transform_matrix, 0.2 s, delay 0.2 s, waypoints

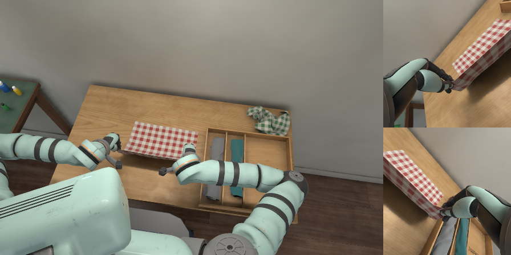R 365 -111 146, -1 0 -100, 100 0 -1, 0, tips 14 41 104, 18 46 107, 4 30 100. L 366 150 146, 0 0 -100, -100 0 0, 0, tips 13 -42 103, 19 -44 106, 4 -35 103. Base. Camera 52 -138 985, 47 3 -88, 14 -99 3
right matrix: -0.001 1.000 -0.006 0.365 1.000 0.001 -0.005 -0.111 -0.005 -0.006 -1.000 0.146; gripper: 0.000; thumb: 0.014 0.041 0.104; index: 0.018 0.046 0.107; middle: 0.004 0.030 0.100
left matrix: -0.002 -1.000 -0.004 0.366 -1.000 0.002 0.005 0.150 -0.005 0.004 -1.000 0.146; gripper: 0.000; thumb: 0.013 -0.042 0.103; index: 0.019 -0.044 0.106; middle: 0.004 -0.035 0.103
base: 0.000 0.000 0.000

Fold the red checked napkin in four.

right matrix: 0.004 0.995 -0.100 0.396 1.000 -0.004 0.001 -0.116 0.000 -0.100 -0.995 0.126; thumb: 0.017 0.070 0.088; index: 0.014 0.021 0.094; middle: 0.005 0.029 0.099
left matrix: -0.002 -0.995 -0.095 0.407 -1.000 0.002 0.000 0.145 0.001 0.095 -0.995 0.126; thumb: 0.016 -0.067 0.089; index: 0.015 -0.022 0.095; middle: 0.004 -0.030 0.100
